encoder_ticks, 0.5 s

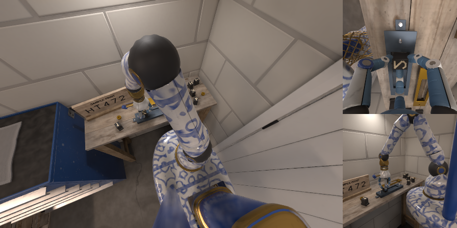R joints -39 21 -17 123 11 37 43, 398 157 52, -1 1 -100, 88 -48 -1, 30, tips 0 -25 146, 23 14 146, -15 8 144. Torso joints 540. Base. Camera 1 128 687, 45 -17 -88, -36 -93 0
1602,2291,1855,3449,2177,2470,2536,30,0,-25,146,23,14,146,-15,8,144,540,0,0,2048

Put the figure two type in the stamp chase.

1600,2286,1854,3449,2175,2473,2538,33,0,-27,147,24,14,146,-17,9,144,540,0,0,2048
